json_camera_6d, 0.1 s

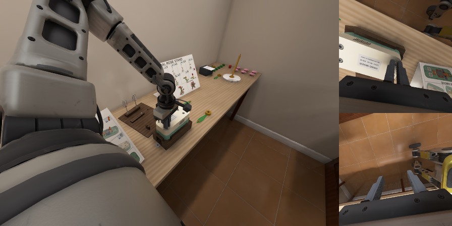R 346 168 122, 0 74 67, -71 47 -52, 60. L -12 57 525, -1 74 67, -58 54 -61, 7. Base. Head 45 42. Camera 551, 0 -74 -67
{"right": {"position": [0.346, 0.168, 0.122], "rotation": [0.705, 0.475, -0.526, -0.709, 0.472, -0.524], "gripper": 0.060}, "left": {"position": [-0.012, 0.057, 0.525], "rotation": [0.815, 0.391, -0.427, -0.579, 0.544, -0.608], "gripper": 0.007}, "base": [0.000, 0.000, 0.000], "head": [0.786, 0.735]}

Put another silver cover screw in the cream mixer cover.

{"right": {"position": [0.346, 0.167, 0.121], "rotation": [0.705, 0.475, -0.526, -0.709, 0.473, -0.523], "gripper": 0.060}, "left": {"position": [-0.012, 0.050, 0.518], "rotation": [0.816, 0.390, -0.427, -0.578, 0.544, -0.608], "gripper": 0.000}, "base": [0.000, 0.000, 0.000], "head": [0.784, 0.735]}
